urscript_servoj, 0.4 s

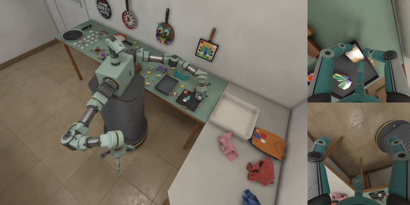R joints 142 93 -117 108 -147 152 25, 312 -539 204, 0 0 -100, -31 95 0, 142, tips 0 -82 147, 71 41 147, -71 41 147. L joints 88 22 -98 42 -108 79 -18, 726 243 44, 26 -7 -96, 92 -27 27, 35, tips 0 19 143, 27 -10 146, -27 -9 146. Torso joints 320. Base. Camera 551 -760 1128, -16 58 -80, 94 33 5
servoj([2.4866, 1.6154, -2.0459, 1.8780, -2.5743, 2.6541, 0.4400]) # right
rq_move(0) # right
set_thumb([0.000, -0.082, 0.147]) # right
set_index([0.071, 0.041, 0.147]) # right
set_middle([-0.071, 0.041, 0.147]) # right
servoj([1.5363, 0.3814, -1.7187, 0.7264, -1.8841, 1.3713, -0.3227]) # left
rq_move(192) # left
set_thumb([0.000, 0.019, 0.143]) # left
set_index([0.027, -0.010, 0.146]) # left
set_middle([-0.027, -0.009, 0.146]) # left
set_torso([0.320])
set_base([0.000, 0.000, 0.0000])

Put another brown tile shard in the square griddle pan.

servoj([1.5306, 0.3733, -1.7168, 0.7058, -1.8772, 1.3748, -0.3380]) # left
rq_move(219) # left
set_index([0.011, -0.006, 0.141]) # left
set_middle([-0.011, -0.006, 0.141]) # left
